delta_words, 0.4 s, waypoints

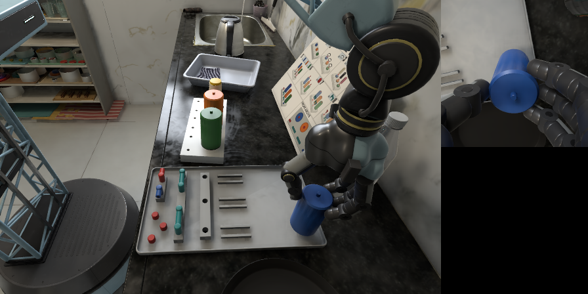R 202 382 270, 1 100 0, 97 -1 -23, 55, tips 0 -41 176, 30 23 178, 0 38 178, -30 23 178. Base. Camera 516, 2 69 72, 100 -3 0

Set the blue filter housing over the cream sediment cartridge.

R left 30 up 54 away 62 ccw 27 close 15t500509498i500494498m500493499r500495499 B500500500
